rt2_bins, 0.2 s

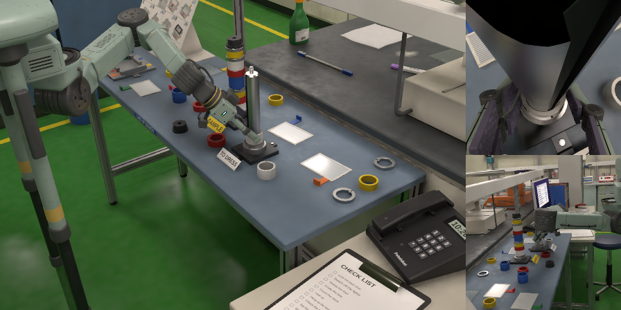R 658 -240 71, 60 -28 -75, -42 -91 0, 52. Base. Camera -83 -1357 843, 44 72 -53, 84 -55 -6

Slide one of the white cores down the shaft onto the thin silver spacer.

0 128 128 127 128 128 128 102 128 128 128
